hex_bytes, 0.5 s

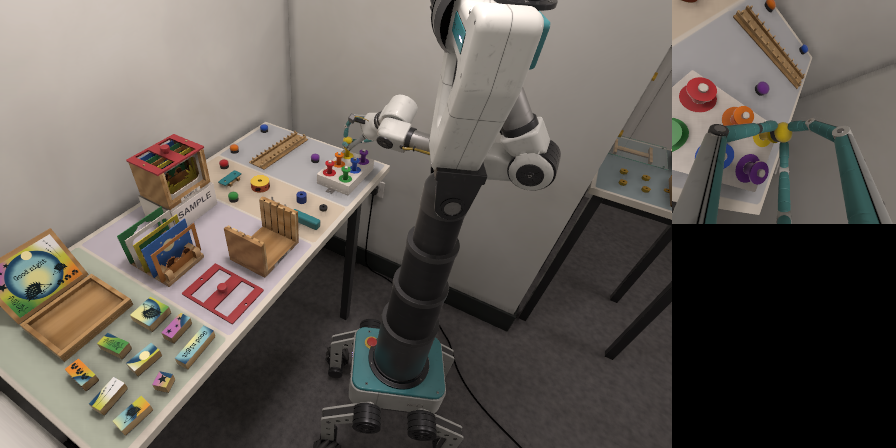R 69 691 1172, -43 66 62, 52 -38 77, 23, tips 0 -18 199, 12 6 198, -19 11 199. Base. Camera 1595, 3 68 74, 100 -4 0

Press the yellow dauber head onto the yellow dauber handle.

7AE7D3847800800800F4D80084E7D377E7D47C38467B77D1800800800
